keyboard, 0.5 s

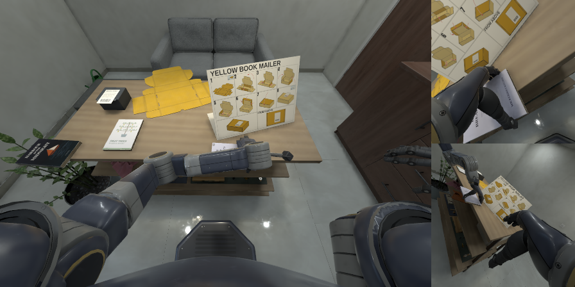R 529 379 164, -30 91 30, -64 -42 64, 96, tips 15 -12 123, 21 106 124, 4 106 125, -13 107 122, -28 104 102. L 138 546 316, -1 100 1, -8 1 -100, 96, tips 14 18 119, 21 -115 119, 3 -116 118, -13 -115 117, -28 -109 99. Base. Head 0 54. Camera 552, 0 81 58, 100 0 0

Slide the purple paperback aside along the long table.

L> d117 w1
